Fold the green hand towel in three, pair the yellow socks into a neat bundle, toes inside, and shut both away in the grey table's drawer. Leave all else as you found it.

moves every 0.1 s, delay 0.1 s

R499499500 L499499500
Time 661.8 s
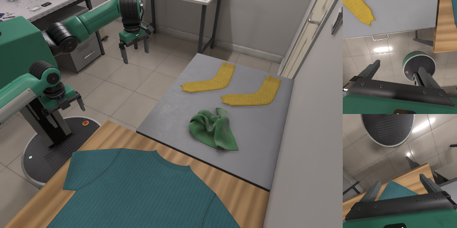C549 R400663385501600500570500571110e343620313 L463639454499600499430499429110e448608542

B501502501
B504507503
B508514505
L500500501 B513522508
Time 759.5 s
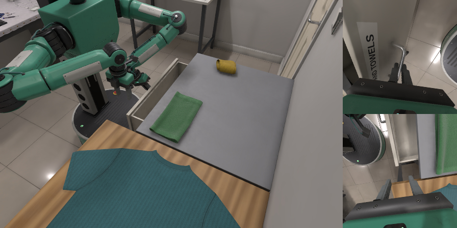C549 R449666420500600500588500453050e371613370 L468724491552585502422547541010e510636537

L456503527506501508500
L457503526506500509500
L458503526507500510500
L464502523507500510500
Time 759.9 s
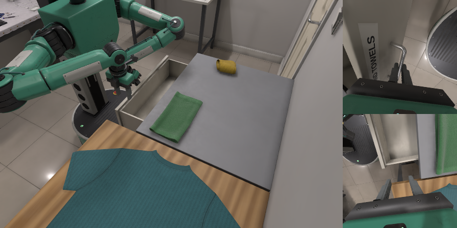C549 R449666420500600500588500453050e371613370 L452723500543590507417536543010e508643534

L472502518506500508500
L481501513504500506500
L489501509503500504500
hold
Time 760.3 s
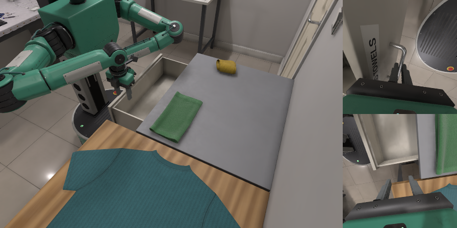C549 R449666420500600500588500453050e371613370 L443723505535593512414526544010e506648533

hold
L500499501500500500500
hold
hold
hold
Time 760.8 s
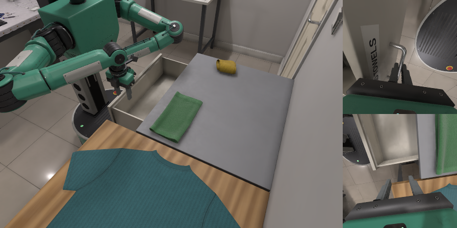C549 R449666420500600500588500453050e371613370 L443723505534593512414526544010e506648533

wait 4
L500500501500500500510
L499500502500500500508
L497500504501500501510
L497500504
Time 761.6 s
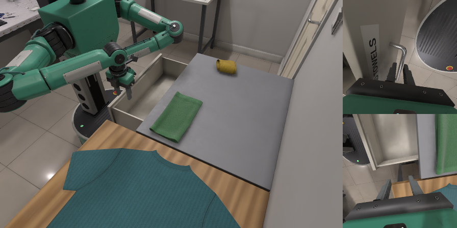C549 R449666420500600500588500453050e371613370 L443723505534593513414526544018e506648533

hold
R501499500 L497493501
R504499498 L494483498e499486492
R508500496 L492471493498501506500e503476499
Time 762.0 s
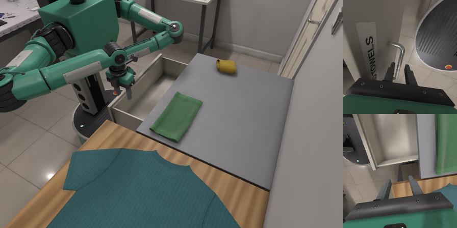C549 R449666420500600500588500453050e371613370 L442723506534593513414525544027e506648533

R513501493500500500503 L490459487495502515500
R517501491 L490452483493503522500
R521501489500500500503 L492450480492504524500
R522502487 L502455477494503519500
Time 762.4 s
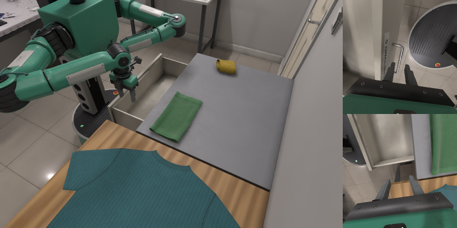C549 R454667416500600500588500453053e374613370 L438707501516598507412511545027e510639538

R523502486 L517461473497501510500
R523502486 L529467471
R523502486499500499503 L535471470499500501503
R523502487e516498504 L538476470
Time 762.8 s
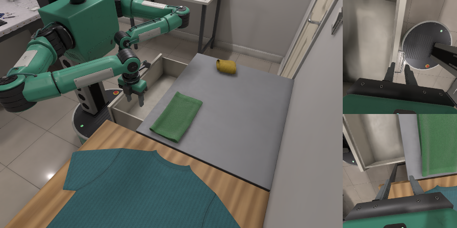C549 R463668410499600500588501453054e380614371 L444691489499600502412498547027e514632548

R523501487500500500500 L540481471500500500505
R523501487 L542485472
R523502487 L544488473500500499505
R523502487 L546490474e500494501
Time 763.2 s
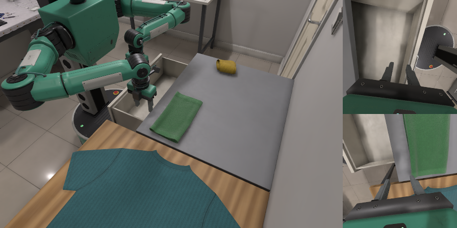C549 R473669404499600500588501453057e386614372 L461682476499600502412498547035e515627550

R523501487500500499504 L547492474499500500505e499494498
R522502486 L546493474
R523502486499500499503 L547493473499500500506
R523504487499500500500 L546493474
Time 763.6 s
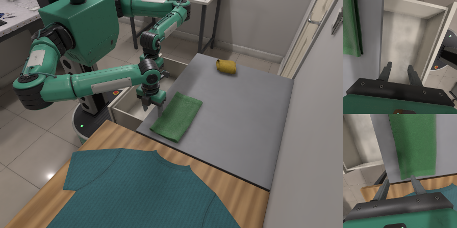C549 R483670397500600501588500453061e393615374 L480679465498600502412498547045e515625550

R523505487 L547493474500499499505
R522506487 L546494474e494497483
R522506487 L546493474499500499505e492495479
R521507488e521505510 L545495474e491497477
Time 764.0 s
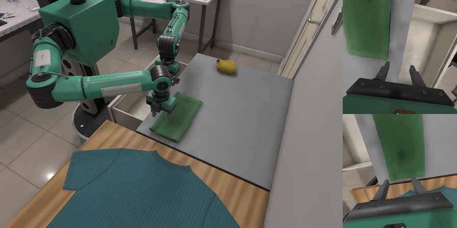C549 R493673391499600500588501453062e401616377 L500677453498600502412498547056e513624544

R521510488e520506510 L546499473e487502471
R520507489 L546503473e485501466
R516509491 L545511474
R512505493 L538513478
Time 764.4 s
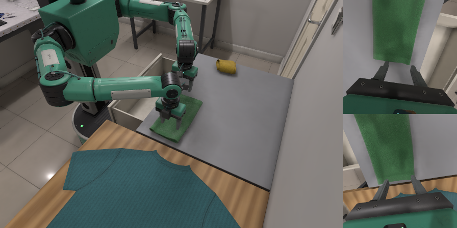C549 R502677386499600500588501453062e409618381 L520676442498600502412498547061e508624533

R508503495500500499500 L528512484
R505502498 L516509491
L506504497
hold
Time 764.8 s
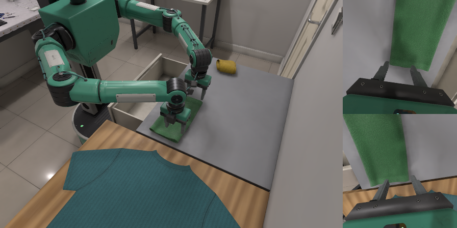C549 R506679383500600500588500453062e412620383 L533682435499600502412498547061e501627522

hold
hold
hold
hold
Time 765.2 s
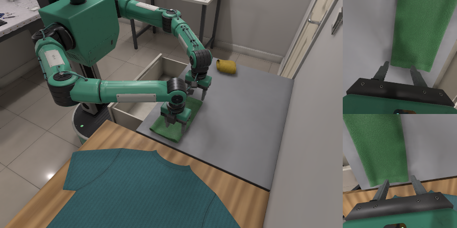C549 R506679383500600500588500453062e413620383 L533682434500600501412499547061e501627521

R500498503
hold
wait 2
R499501500500500501508 L499501502500499501510
R496511499501500503500 L498509504501499503500
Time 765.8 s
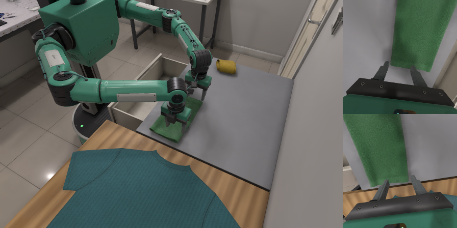C549 R506679383500600500588500453062e413620383 L533682434500600501412499547061e501627521

R494522498502500505509 L496518505501500505500
R494528498502500504500 L497523504501500504500
R496527500 L498522504
R498519501 L498516503
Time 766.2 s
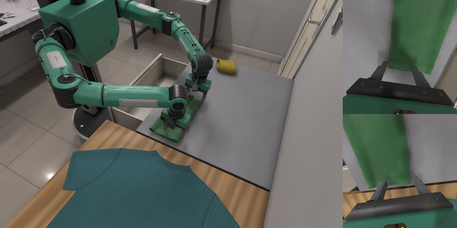C549 R504687382495600503588506453072e414624384 L532689435494600503412494546071e501631521

R498512502500500500500 L498511502
R499508502 L499507502
R499507501 L499507501
hold
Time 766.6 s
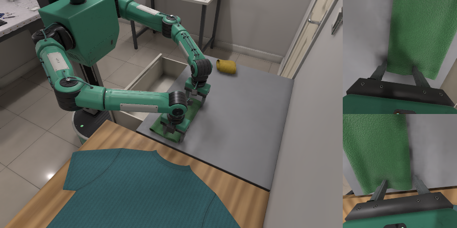C549 R504692382494600503588506453072e414626384 L532694436494600503412494546071e501634521

R499505501500500500491 L499504501500500500490
R497504502 L497504502
R495504503499500499483 L495503504500500500490
R494503504 L494503505500500500491
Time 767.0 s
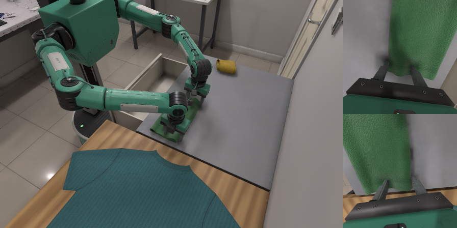C549 R503692382493600504588508453062e415627384 L531694436494600503412494546061e501634521

R494503504499500499490 L494503505500500500490
R494503504 L494503504500500500490
R494503503500500499490 L494503504500500500490
R493503503 L494503504500500500492
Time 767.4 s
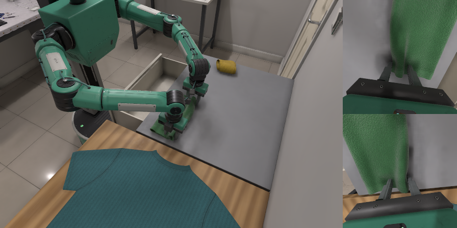C549 R501692384494600503588507453042e412626382 L529694437494600503412493546041e503635524

R493503503499500500490 L493503505500500500490
R493502504 L493503505500500500490
R494503504500500500490 L494503505500500500490
R493502504 L494503504500500500490
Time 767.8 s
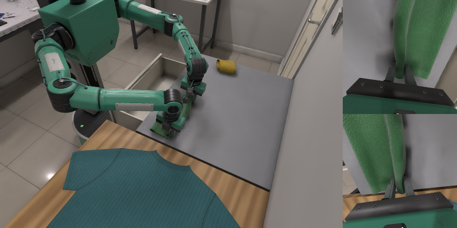C549 R499692385494600503588506453023e410626381 L527694438494600503412493546023e504635526

R493503503500500500492 L494503504500500499491
R495502503500500500492 L495503504500500500492
R497502502500500500493
L499503502501500500500
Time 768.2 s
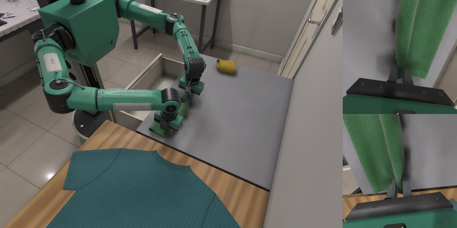C549 R497691386495600503588506453014e408625380 L525693439494600502412494546013e505635528

hold
R498503501
hold
hold
R497493503499500500500 L497493504500500499500
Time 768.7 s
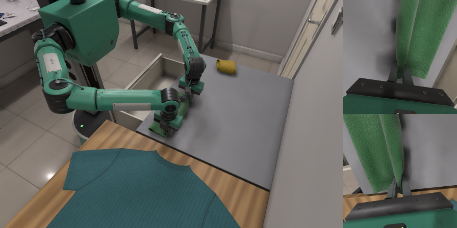C549 R497691386495600503588506453013e408625380 L525693440494600503412493546014e505635528

R495481506499500499500 L495480507499500499500
R493466510499500498500 L494464510499501498500
R491454513498500497500 L493453514499501497500
R488451519498500497500 L488450520499500497500e510474522
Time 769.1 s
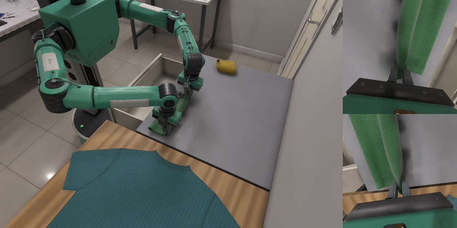C549 R496685388496600503588505453011e405622378 L523686441495600502412495547013e507632532

R484457526498501497500 L485456527498500497500e512476528
R480467535 L482466536
R476480543 L478480544
R476487546 L476488548
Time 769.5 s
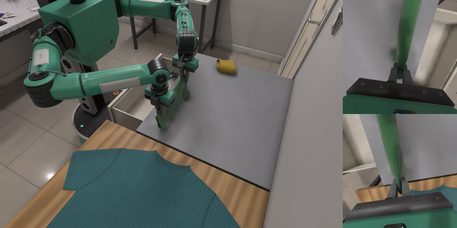C549 R489668398501600500588499452011e399614377 L518669452500600499412500547013e513622544

R474494548e497493500 L474496550
R473497549e499492501 L474498550
R473498549 L475499550
R472500549 L473502550e504501541
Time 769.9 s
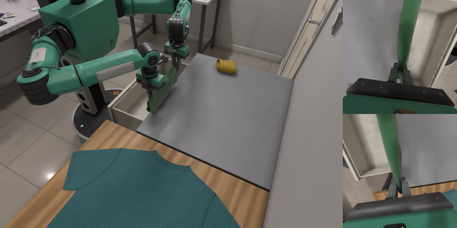C549 R479664418501600500588499452011e396611376 L508665471500600499412500547013e518622563

R470504546 L471506548
R466511541 L467511544501500500500
R463518536500500501500 L464518538
R461525529 L462525531
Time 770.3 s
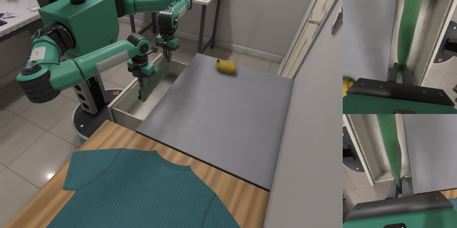C549 R468666437501600500588499453011e397610376 L496667490500600499412500547013e519623579

R462528523 L463528525
R468525517e497508498 L469525519
R476518512 L477519513e500507504
R487509506 L488510507e500501501
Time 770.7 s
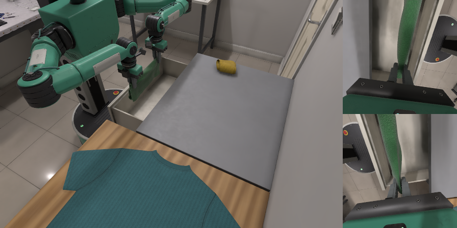C549 R453676447500600500588500453011e395614375 L481677501500600499412500547013e519629585

Le500500500
R499501499
L500500501
hold
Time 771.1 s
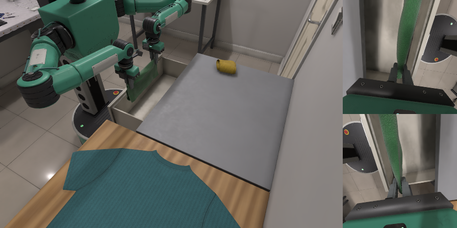C549 R450679449500600501588500453011e395614375 L478680502499600499412500547013e519629585

hold
hold
hold
hold
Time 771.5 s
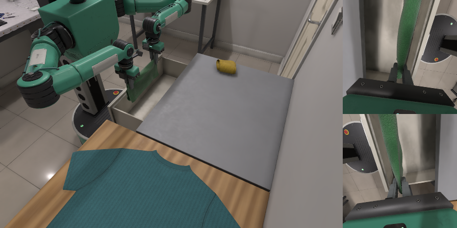C549 R450679449500600501588500453011e395614375 L478680502499600499412500547013e519630585

hold
hold
hold
hold
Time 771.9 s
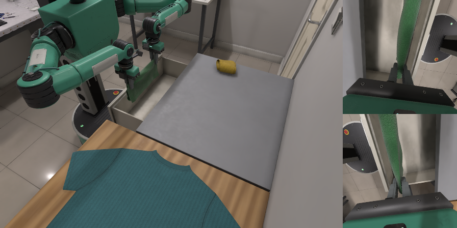C549 R450679449500600501588500453011e395614375 L478680502499600499412500547013e519630585

hold
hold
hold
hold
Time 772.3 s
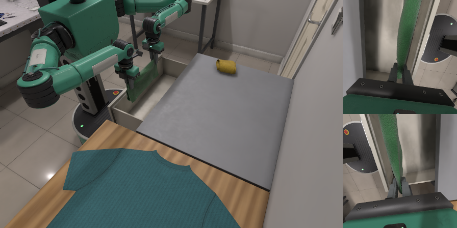C549 R450679449500600501588500453011e395614375 L478680502499600499412500547013e519630585

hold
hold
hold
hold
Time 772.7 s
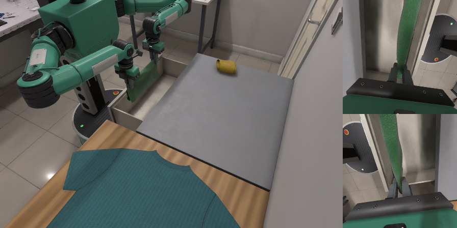C549 R450679449500600501588500453011e395614375 L478680502499600499412500547013e519630585

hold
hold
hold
R498510500501500504500 L498510502502500503500
R496520501503500507500 L496520502504500507500
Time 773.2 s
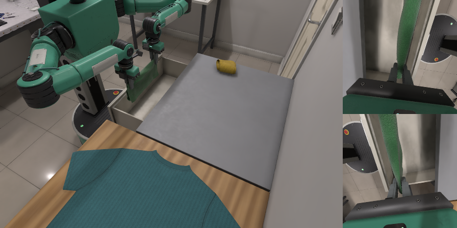C549 R450679449500600501588500453011e395614375 L478680502499600499412499547013e519630585

R495529502505500510500 L495529503506500510500
R494534502506500512500 L494534503507500512500
R493536503506500513500 L493537504507500513500
R493537503507500514500 L493537504507500514500
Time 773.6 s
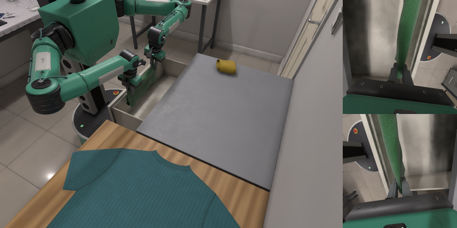C549 R448691450485599508587517453011e397621375 L476692503484598508413483546013e519637585

R493536503507500515500 L494536504508500515500
R493536502507500515500 L494536503508500514500
R496537501505500510500 L497537502505500509500
R500537499501500502500e506519504 L500537500501500502500
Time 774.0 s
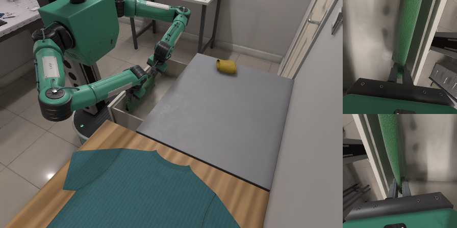C549 R445706451466592518581538456011e401632376 L473707505466592517418462543013e517648584

R506536496496500494500e505512503 L506536497497500494500e498511498
R513534492493500487500 L513534493494500487500e499507499
R520532489489500480500 L521531489490500479500
R525529486486500474500 L525529487487500474500
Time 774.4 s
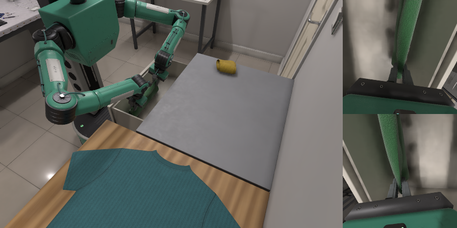C549 R449721449477596513585526454011e403638378 L477722503476596512415474545013e516654583

R528527485485500472500 L529527486485500472500
R529525484486500474500 L529525485486500474500
R526521486489500478500 L525521486489500479500
R521517488491500483522 L521517488491500484519
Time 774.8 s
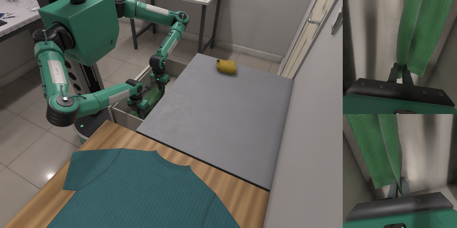C549 R460732443512599493587486453011e402642378 L488733497512599493413514547013e515657584

R516507491495500490500 L517507492495500490500
R513499493497500496537 L514499494498500495540
R512494494 L511493494499500499524
R510494495 L510494495
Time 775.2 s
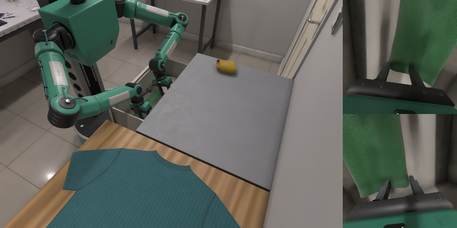C549 R467733440524596487585473454056e403645378 L495735493524596487415527545056e514659584

R507496496 L507496497
Re502496500
R500499500
hold
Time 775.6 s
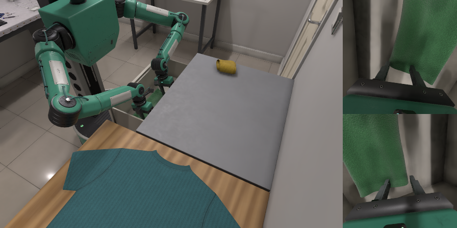C549 R469732438524596487585472454056e404643379 L497733492523596487415527545056e515658584

L499499500
hold
hold
R499500500 L499499500
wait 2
R500500500
hold
R498494501 L498494501
R494485503 L495485503e503489499
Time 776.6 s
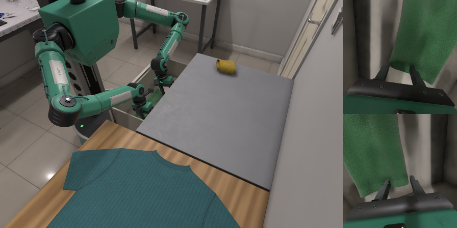C549 R469732438524596487585472454056e404643379 L497733492524596487415527545056e515658583

R491471505501500501500 L492471505501500500500e504485500
R488459507501500502500 L489459507502500502500e505479501
R487451508503499506500 L487451508504500506500
R486448508506499512500 L486447508507500511500
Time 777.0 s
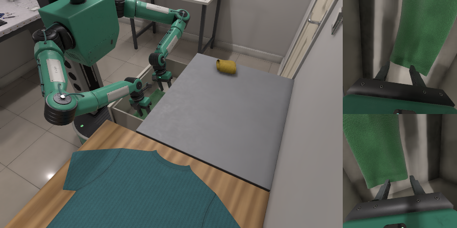C549 R466722440523597488585474454056e402637377 L494723493523597488415526545056e516652584

R487447507508500515500 L489447507508500514500
R487446507508500515500e498470499 L494446505508500515500e503486500
R487446508506500512500 L500446503506500512500e503472498
R487447509 L506447501
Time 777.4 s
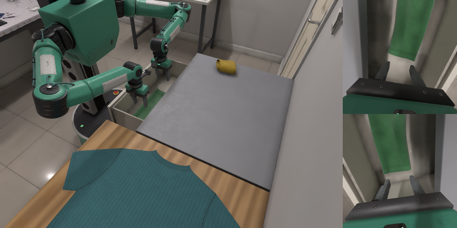C549 R461701443505600497588494453056e399625376 L490701496506600497412506547056e518642584

R484455516501500502481 L515448500
R479467529 L523454501501499500500
R478482540500500501460 L534464503501491499500
R478494545499500500475 L543475505501479497500
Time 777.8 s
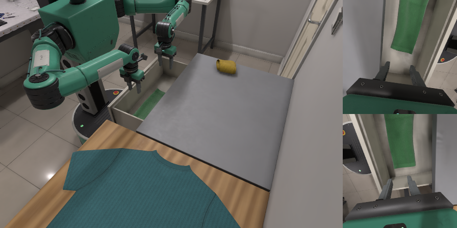C549 R454682450500600500588500453037e399616376 L496680496500600500411500547056e519630585

R480501543500500500484e531495517 L549485507501471496503
R484502534 L552491509501470496500
R489501521 L553495510501470496500
L552496510501471496500
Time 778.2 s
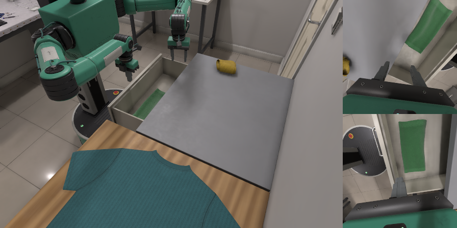C549 R447681467500600500588500453000e411613383 L516672498504600503401503513059e519625589

L552496509501471495503e500496499
R500500500 L553496509501471495500e500494497
L553496509501471496500e500494494
L552496509501472496500
